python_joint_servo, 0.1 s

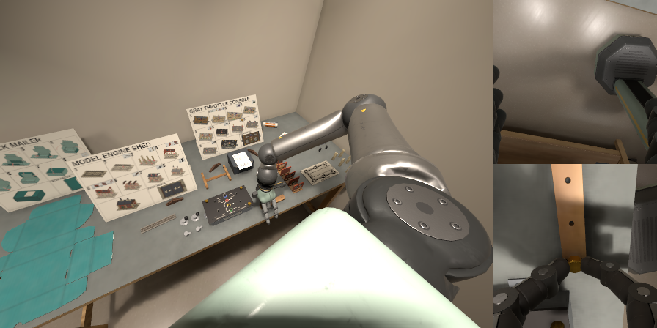R joints 85 60 -122 117 -58 -19 -29, 377 -320 35, 0 -2 -100, -99 16 0, 8, tips 0 -14 144, 23 79 145, 0 12 146, -23 87 141. L joints 12 146 -25 128 -48 37 -146, 317 483 384, 0 0 -100, 0 -100 0, 126, tips 0 76 145, 23 -74 147, 0 -74 147, -23 -74 147. Torso joints 867. Base. Head -34 49. Camera 118 -44 741, 54 -37 -75, -57 -82 0
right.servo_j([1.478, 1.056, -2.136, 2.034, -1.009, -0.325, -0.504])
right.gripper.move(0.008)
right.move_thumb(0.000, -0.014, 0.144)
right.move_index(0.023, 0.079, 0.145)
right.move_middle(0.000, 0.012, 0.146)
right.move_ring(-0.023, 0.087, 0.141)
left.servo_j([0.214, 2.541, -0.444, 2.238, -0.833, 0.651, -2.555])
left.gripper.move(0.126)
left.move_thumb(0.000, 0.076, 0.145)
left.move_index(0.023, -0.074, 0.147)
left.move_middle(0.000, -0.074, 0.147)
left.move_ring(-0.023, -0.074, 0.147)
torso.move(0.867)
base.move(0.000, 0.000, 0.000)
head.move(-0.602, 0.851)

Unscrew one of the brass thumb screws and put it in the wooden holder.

right.servo_j([1.474, 1.054, -2.136, 2.032, -1.006, -0.327, -0.505])
right.gripper.move(0.000)
right.move_thumb(0.000, -0.005, 0.140)
right.move_middle(0.000, -0.005, 0.138)
right.move_ring(-0.023, 0.089, 0.140)
